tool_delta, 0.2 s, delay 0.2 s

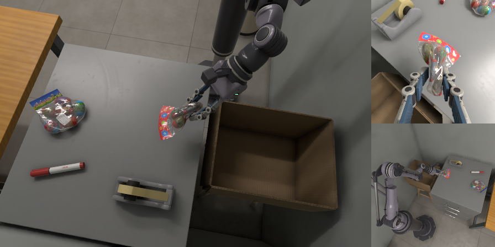R 33 524 213, -59 73 -33, -49 0 87, 27. Camera 1357, 3 95 32, 100 -3 0

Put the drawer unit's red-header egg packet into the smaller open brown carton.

R496491491501497499496
